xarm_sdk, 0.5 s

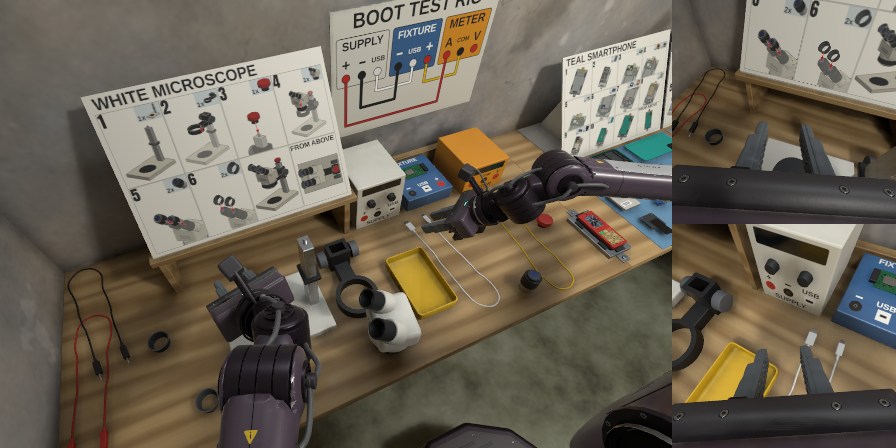R 576 -3 111, 57 38 -73, 56 -83 0, 34. L 521 441 226, 84 22 -50, 26 -97 0, 34. Base. Camera 151 399 762, 60 -23 -77, -38 -92 -1
right.set_servo_cartesian([576.3, -2.9, 111.4, 179.8, -43.2, 34.2])
right.set_gripper_position(265)
left.set_servo_cartesian([520.7, 440.9, 226.0, -180.0, -60.1, 14.8])
left.set_gripper_position(265)
base.move(0.0, 0.0, 0.0)

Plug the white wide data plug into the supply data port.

right.set_servo_cartesian([610.9, -19.5, 70.2, 179.8, -46.2, 14.1])
left.set_servo_cartesian([520.8, 441.2, 225.9, -179.9, -60.1, 14.8])
base.move(0.0, -0.1, 0.0)
